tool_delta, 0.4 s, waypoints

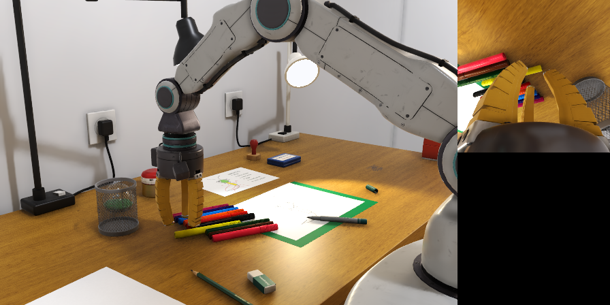R -93 357 857, 0 100 0, -93 0 -37, 36. Camera 393, 0 25 97, 100 1 0

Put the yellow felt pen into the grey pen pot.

R501513526500500497494
